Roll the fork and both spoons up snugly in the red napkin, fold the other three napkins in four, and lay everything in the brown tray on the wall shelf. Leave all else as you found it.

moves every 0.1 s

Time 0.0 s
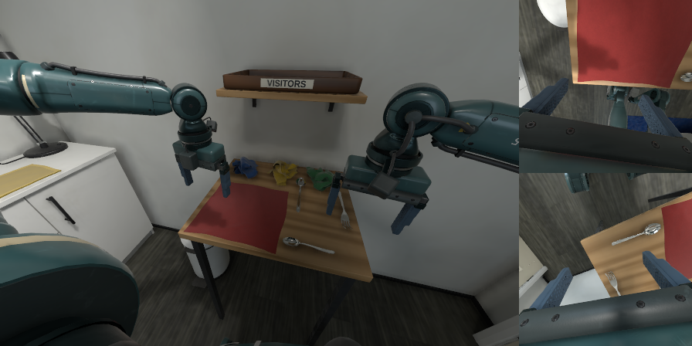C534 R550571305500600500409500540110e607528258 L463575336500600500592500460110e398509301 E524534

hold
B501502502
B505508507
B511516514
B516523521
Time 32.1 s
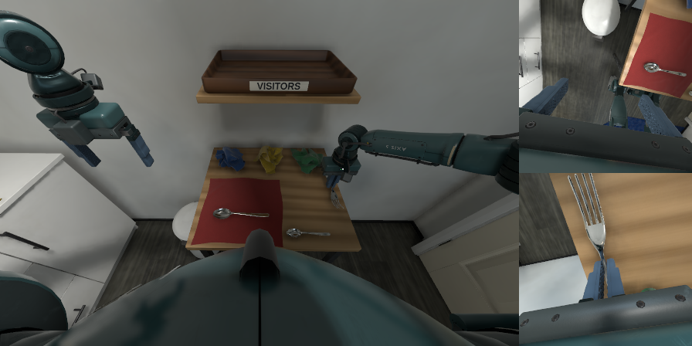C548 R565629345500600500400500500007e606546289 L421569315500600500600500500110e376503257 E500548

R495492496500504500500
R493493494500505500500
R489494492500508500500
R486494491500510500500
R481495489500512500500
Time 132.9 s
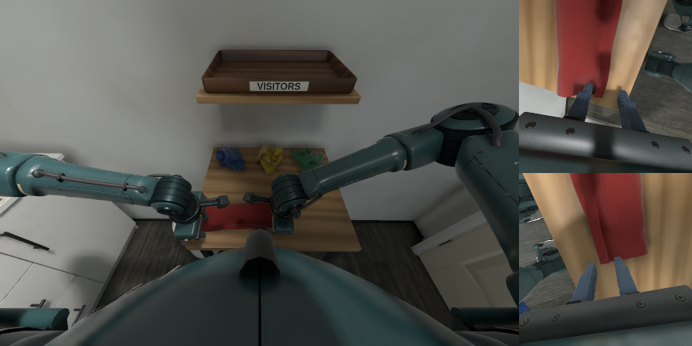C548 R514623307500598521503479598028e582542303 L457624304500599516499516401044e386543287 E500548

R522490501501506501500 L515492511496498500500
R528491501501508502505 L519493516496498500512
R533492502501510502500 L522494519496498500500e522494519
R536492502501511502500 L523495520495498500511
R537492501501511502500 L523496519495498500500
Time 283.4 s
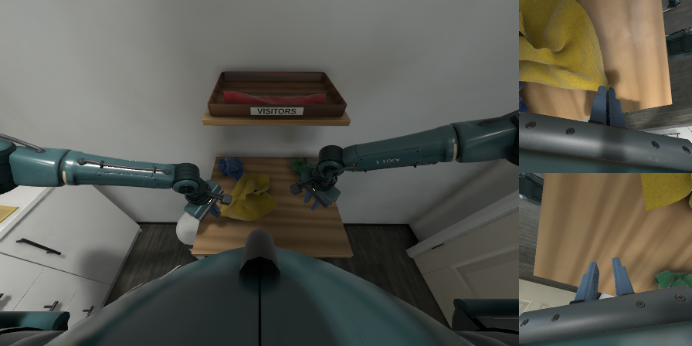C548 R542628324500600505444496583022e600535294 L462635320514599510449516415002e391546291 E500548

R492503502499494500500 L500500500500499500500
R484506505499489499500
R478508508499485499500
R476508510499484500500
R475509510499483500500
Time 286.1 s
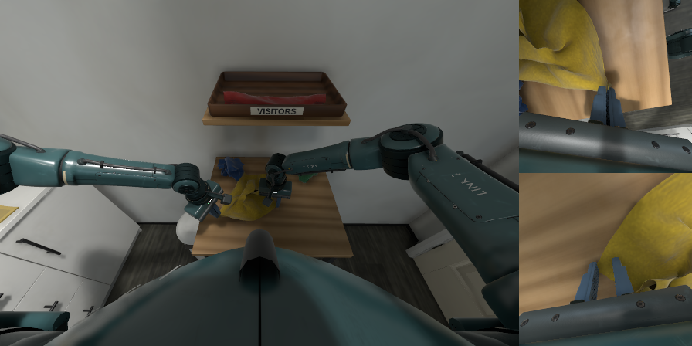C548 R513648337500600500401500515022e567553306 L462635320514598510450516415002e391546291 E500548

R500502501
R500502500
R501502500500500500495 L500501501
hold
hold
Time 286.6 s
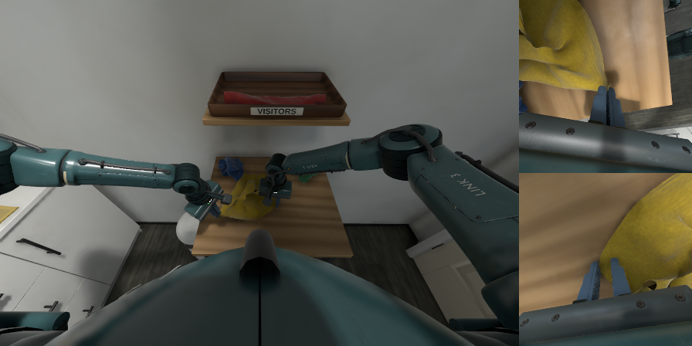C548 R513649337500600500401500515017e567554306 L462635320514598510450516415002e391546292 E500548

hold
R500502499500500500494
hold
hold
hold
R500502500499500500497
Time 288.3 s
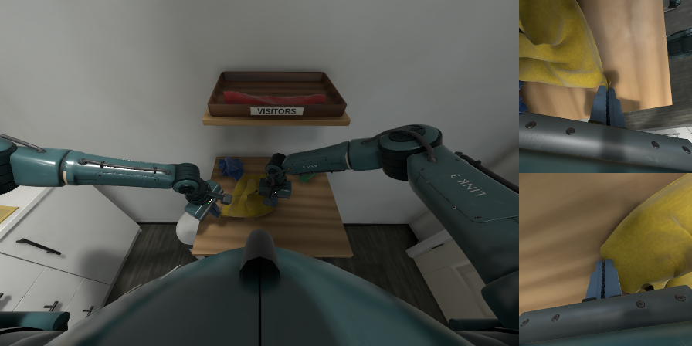C548 R512649337499600500401500515001e567554306 L462635320514598510450516415002e391546292 E500548

R501502499500500500504
hold
hold
hold
hold
R502495494500506501500 L500497499499498500500
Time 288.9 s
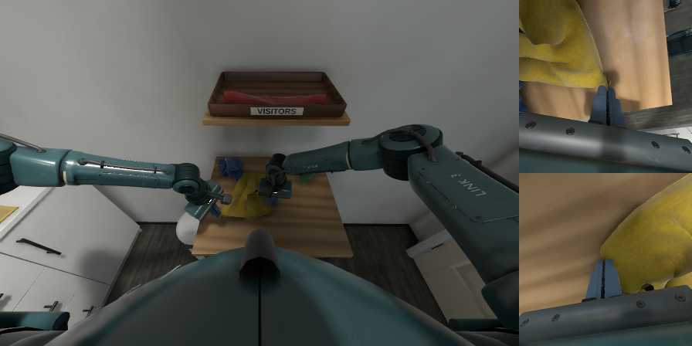C548 R513648337499600500401499515002e567554306 L462635320514599510450516415002e391546292 E500548

R503488489501512502500 L501494497499496500500
R504481487503517503500e517480500 L502491496499494500500
R505478485503519504500 L502490496498494499500
R506476484502519504500 L502489496498493499500
R506476484501518504500 L503488495498493499500
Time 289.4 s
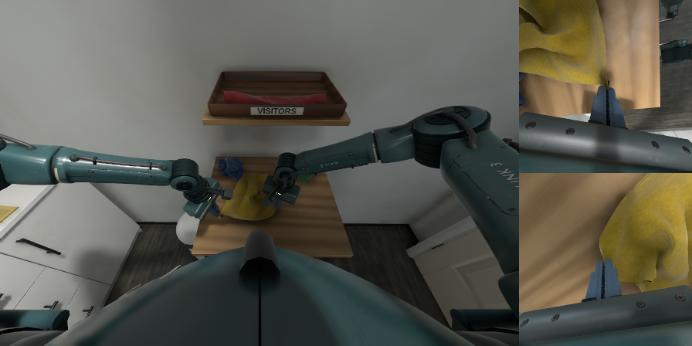C548 R515638329494600506411492545002e577545305 L463630318514599509460514409002e390544291 E500548

R506476484500517505500 L504486495498493500500
R507476485498517506500 L503485495497493500500
R508476485497516506500 L505483494498493499500
R508475484496516505500 L505481494498493499500e499488500
R508474484497515505500 L505479494498493500500e500488501
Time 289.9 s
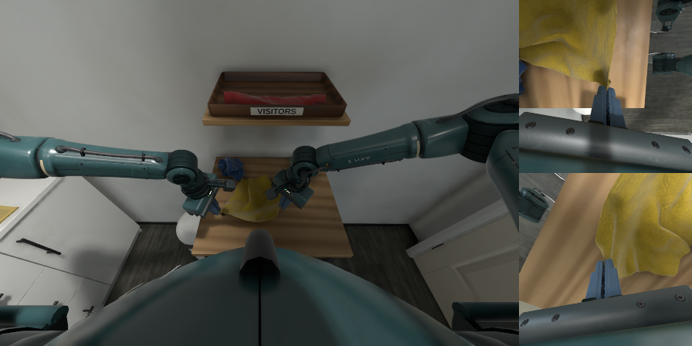C548 R519625321486599505429486569002e589538300 L465621315514599507472511405002e390541290 E500548

R508474484497515506500 L505478494497493500500e500490501
R508474485497515506500 L506477493497493500500
R508473486497514505500 L506476494498494500500
R507473487497514505500 L505477494498495499500
R506473489497514505500e518487485 L505476495498495499500
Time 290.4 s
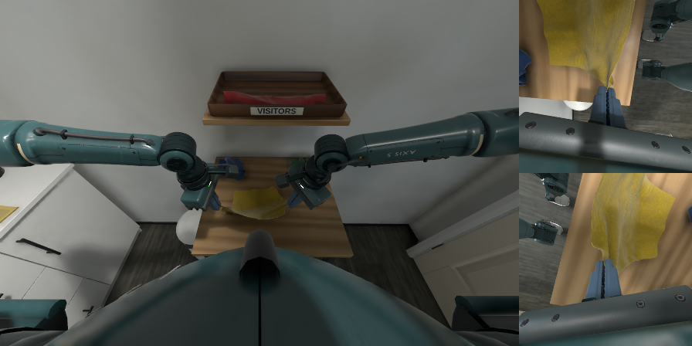C548 R523611313477597505451484586002e602532292 L468609312514599505483507402002e389536290 E500548

R505472490495514504500e514486487 L504474495498495500500
R505470491494514504500 L504472495498495500500
R505467492494514503500 L504470495498495500500
R505465493494514503500 L503468495498496500500
R504464493494515503500 L503466495498496500500e500481497
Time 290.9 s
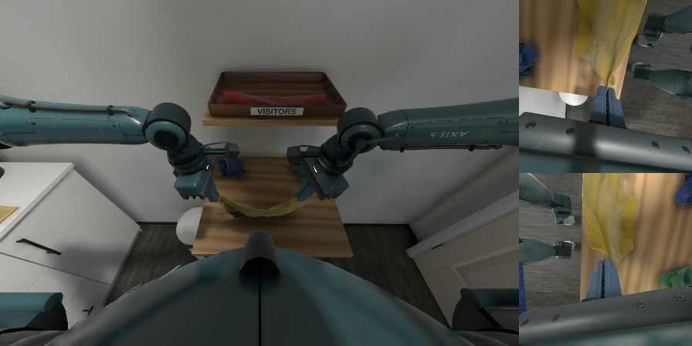C548 R525594309472596502476490597002e609525285 L470593309514599503491504400002e389529290 E500548

R504465493494515503500 L503466495497496500500
R504466493494513503500 L504467495497497500500
R503468494494512503500e508487487 L503468496498497500500
R502472495495511503500 L502472497499497500500
R502477496496509502500 L502477497499497500500
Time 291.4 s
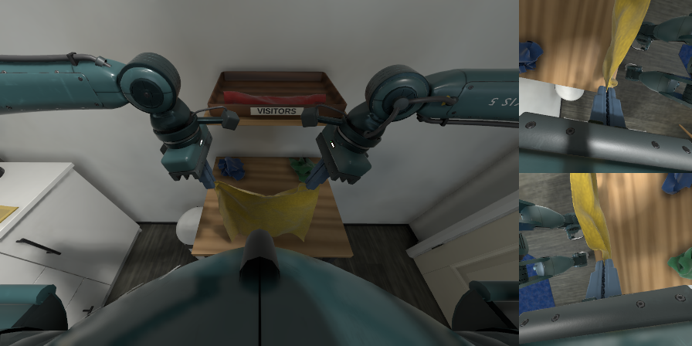C548 R527577305467594500499499600002e614519278 L471577307514599501498501400002e390520288 E500548

R502484498497507502500 L502484498
R501489499 L501490499499499500500
R500495500499502500500 L500495500
R500498500
R500500500 L500500500
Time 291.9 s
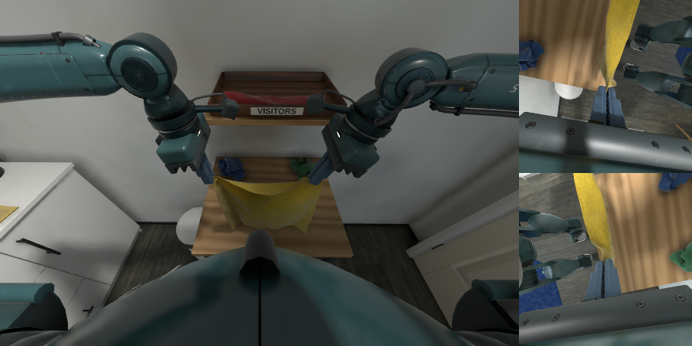C548 R527573305466594500504502600002e615518276 L471573306513599500499500400002e391518288 E500548

hold
hold
hold
hold
hold
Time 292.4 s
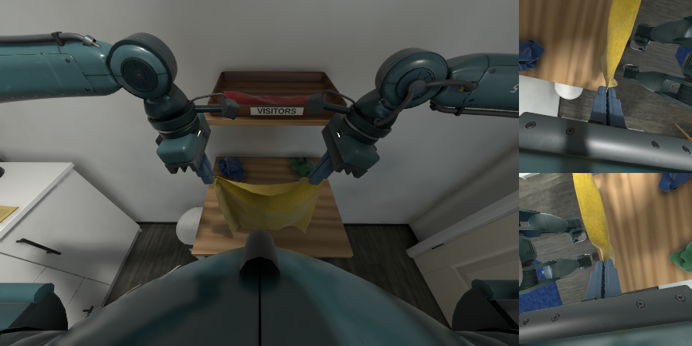C548 R527573305466594500504502600002e615518276 L471573306513599500499500400002e390518288 E500548

hold
hold
hold
hold
hold
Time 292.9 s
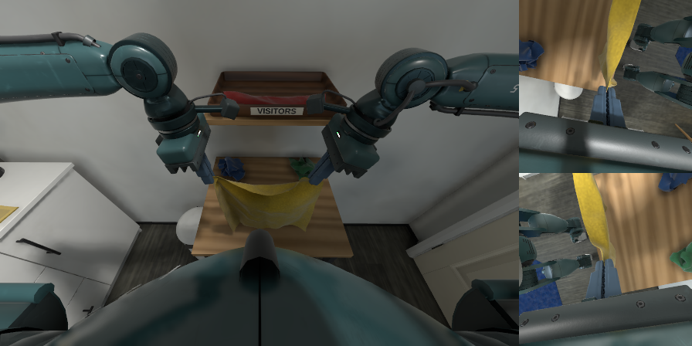C548 R527573305466594500504502600002e615518276 L471573306513599500499500400002e390518288 E500548

hold
hold
R501498500500500503500 L499498499
R503496499500500506500 L497496499
R504494498500500508500 L497494498
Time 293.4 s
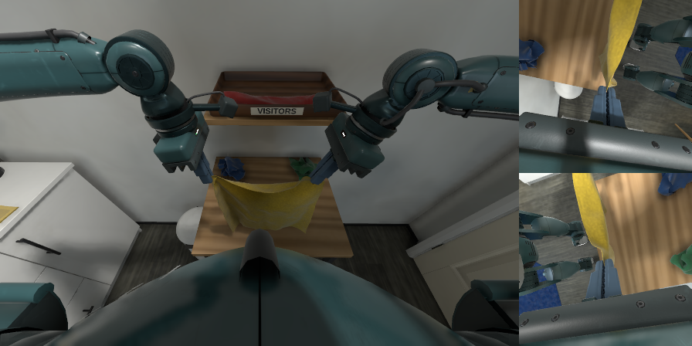C548 R528572305461592500504502600002e616519274 L471572306514599500499500400002e390518287 E500548

R504493498500500508500 L497493498
R503494498500500506500 L497494498
R502496499500500504500 L497496499
R500498499500500502500
R500500500
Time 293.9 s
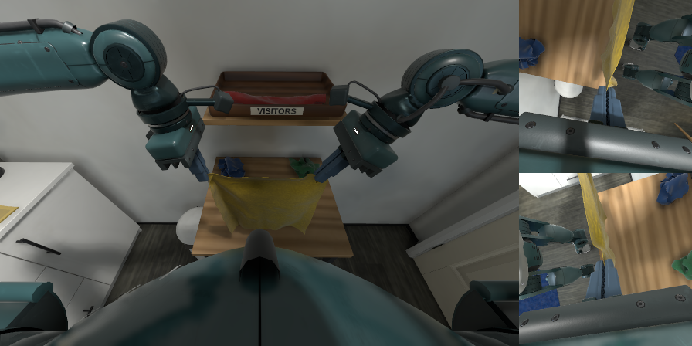C548 R529570304453588500504502600002e621522269 L470570305513599500499500400002e389518286 E500548

hold
hold
hold
hold
hold
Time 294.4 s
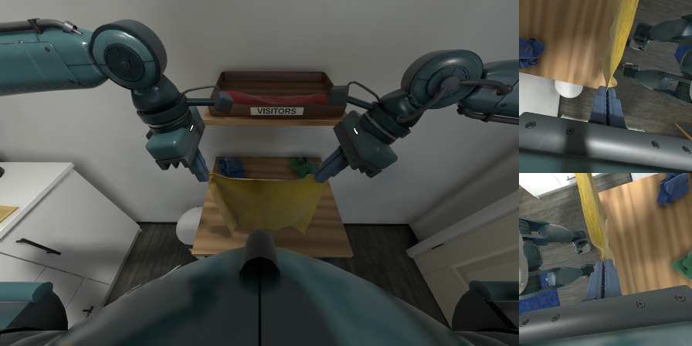C548 R529570304453588500504502600002e621522269 L470570305513599500499500400002e389518286 E500548

hold
hold
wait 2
R500503496501500499500 L499503496501500500500
R501507492503499498500 L499507492
R501510491504498497500 L499510490502500500500
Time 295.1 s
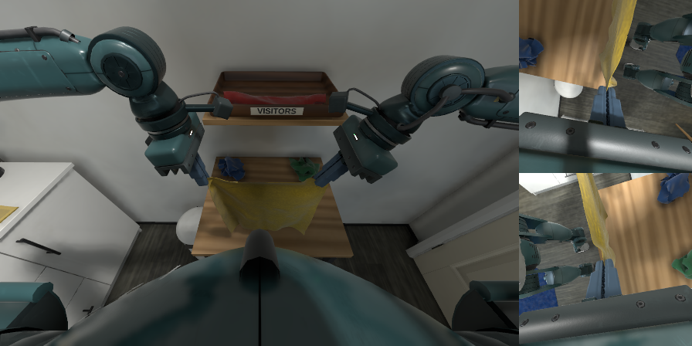C548 R529572302455589502503499600002e621523268 L469571303514599501499501400002e388518286 E500548

R501511493504498496500 L499512493503500500500e497501497
R500514499504499497500 L499514499504500500500e498500498
R500515505505499498500 L500516505504500500500e499504501
R500518511506500498500 L500518510505500501500
R500520515506500498500 L500519515506500501500
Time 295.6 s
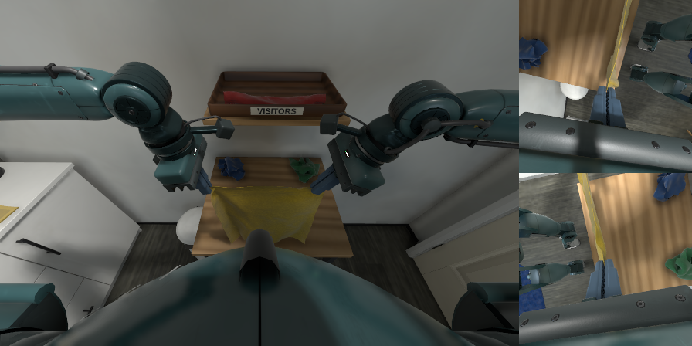C548 R529580304459591509501490600002e620524270 L469580305513599509498509400002e388520286 E500548

R501520518506500498500 L500520518507500501500
R501520519507500498500e495502508 L500521520508499500500
R500521519508501498500 L500521520508499500500
R500522520508501498500 L499522520508500501500
R500523522508501498500 L499522521508500501500
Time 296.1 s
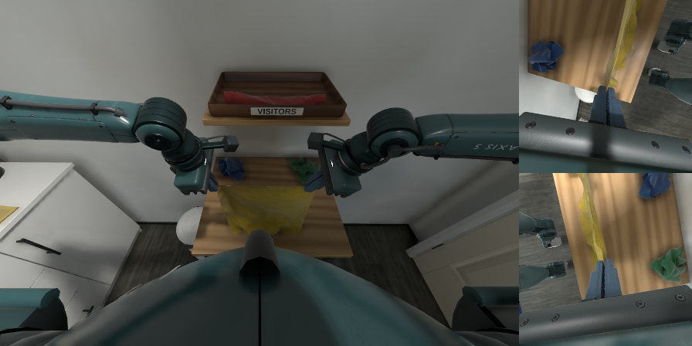C548 R529591314463590521501478597002e618526274 L469591315512597522498523403002e389525289 E500548

R500523524508501498500 L500523523508500501500
R500523524508501498500 L500523524508499501500
R500522523509500498500 L500522525509499500500
R501521524509500498500 L499522524509500500500e505510505
R501521524508501498500e491509511 L499522523508500501500
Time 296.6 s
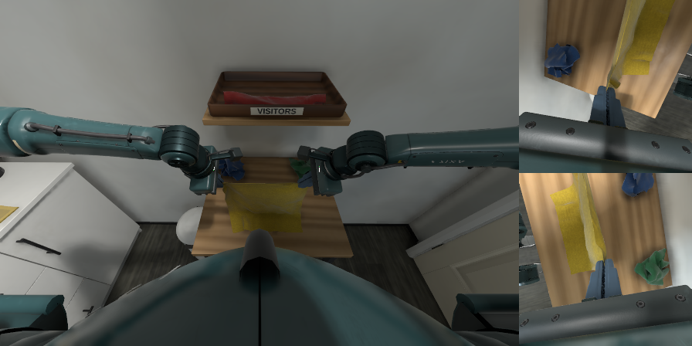C548 R529603327466588535501463593002e614532280 L469603328511592536499537407002e392531292 E500548

R500521524508502498500e490509512 L500521524508500501500
R500521524508501498500 L500520525508499501500
R500519523507501498500 L499518524507499500500
R500517522506501498500 L499517523506500500500
R500515523506500499500 L499516523506500500500
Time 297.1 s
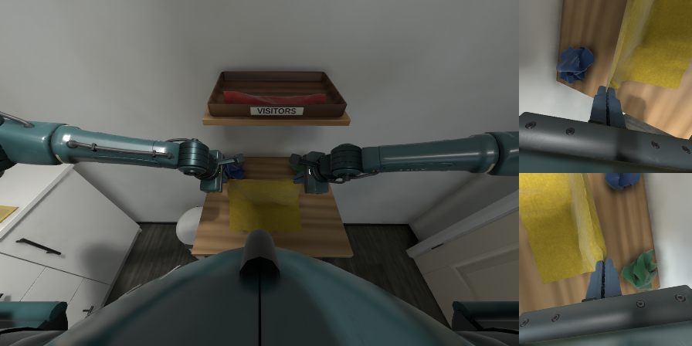C548 R529613339470584546501452588002e609537286 L469613341510587548499548412002e395538295 E500548

R501514524505500500500 L500514523505500500500
R501512523504500500500 L500512523504500500500
R500510521504500500500e490506508 L500511522504500500500
R500509517503500500500 L499508518
R500506512502500500500 L499506512502500500500
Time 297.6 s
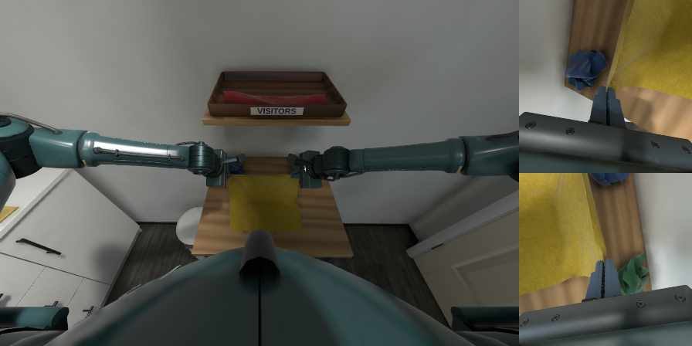C548 R530619350470581551501447585002e605542290 L469619351511584553499553415002e399542297 E500548

R500503506 L500502506
hold
hold
L500500500
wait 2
R501497492497499498500 L500497491496501502500
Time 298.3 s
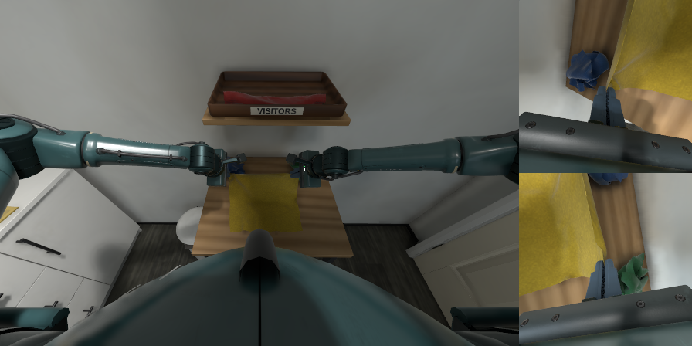C548 R530619351470581551501447585002e605542290 L470619352511584553499554416002e399543297 E500548

R502494483493498496500 L501494482492503503500e500486501
R502493478490497494500 L502493476489505503500
R502496477489496494500 L503496475488506504500
R501501479491494493500 L502501478490507505500
R502507481493492493500 L503506480492508505500
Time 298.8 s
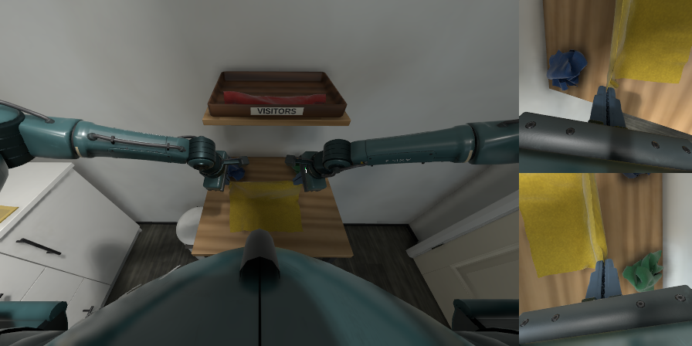C548 R530618340476590535489461592002e604536291 L471618340508593536486537408002e400537298 E500548

R502513482494492493500 L502513481493509505500
R502518483494492493500e492500506 L501518482493509506500
R501520483494491493500e489501508 L501520482493509506500
R501519485494491493500e489503508 L502520483494509505500
R501518484495491494500e490503507 L502518484495509505500
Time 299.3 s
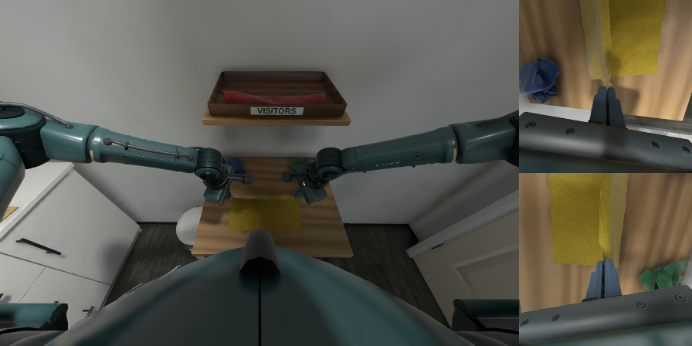C548 R531627331483596522470474592002e600536294 L471627331504597524468524408002e403540300 E500548

R502518485495491494500 L502518484495510506500
R501517486495490494500 L502516485495510506500
R501516486495490494500 L502516485495510506500
R501516485495490495500e494511503 L502516485495510506500
R501516485495489495500e497515502 L502516485495511506500e515504506
